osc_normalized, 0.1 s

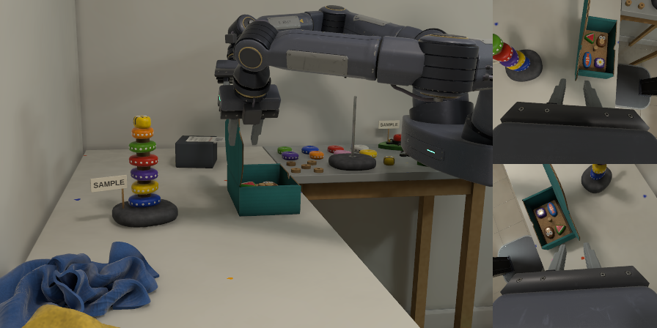R 596 -210 206, 18 53 -83, 94 -34 -1, 34. L 616 140 186, 3 -56 -83, -100 -6 0, 34. Base. Camera 773 1319 407, -13 -97 -22, -99 14 1

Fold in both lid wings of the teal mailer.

[0.023, -0.003, -0.009, 0.002, -0.003, 0.104, 0.39, 0.000, 0.000, 0.000, 0.000, 0.000, 0.000, 0.38, 0.000, 0.000, 0.000]
